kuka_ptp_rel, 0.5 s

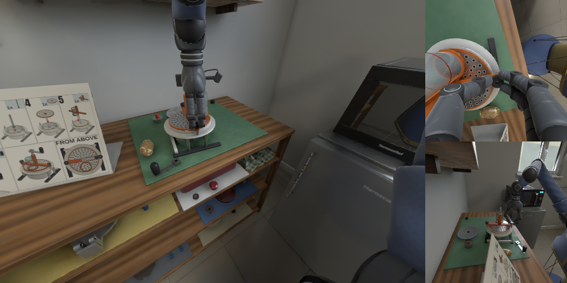R joints 143 26 -113 120 -68 42 5, 581 -51 142, 0 1 -100, -100 6 0, 13, tips 0 -19 176, 15 14 177, -15 20 178. Torso joints 398. Base. Camera 140 -21 387, 78 -15 -61, -20 -98 0

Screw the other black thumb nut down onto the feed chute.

PTP_REL {A1 -2.49, A2 0.96, A3 3.45, A4 0.03, A5 -3.56, A6 -0.89, A7 50.47}
GRIP(0.0)
